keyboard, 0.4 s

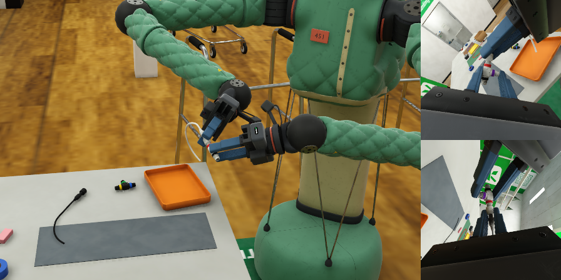R -3 580 1222, -36 15 -92, 39 -87 -30, 14. L 26 602 1192, -95 30 12, 32 78 53, 35. Camera 785, 1 43 90, 100 -1 0

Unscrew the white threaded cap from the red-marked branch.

R> a1 r1 w3 x14 L> x35
